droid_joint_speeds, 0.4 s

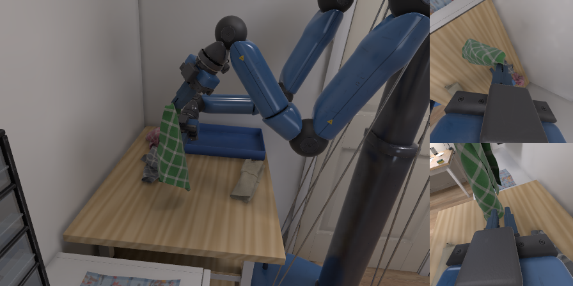R joints -5 15 74 64 -72 -82, 578 18 155, 23 88 -42, 97 -25 -1, 16. L joints -14 18 125 -1 -109 57, 558 100 340, 55 -12 -83, 56 -69 46, 2. Torso joints 815. Base. Camera 480 828 583, -3 -90 -44, -100 0 6

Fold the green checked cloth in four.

[-0.01, 0.05, -0.08, 0.03, -0.01, -0.06, 0.83, 0.00, -0.01, 0.02, 0.02, -0.01, -0.07, 1.00, 0.000, 0.000, 0.000, 0.000]
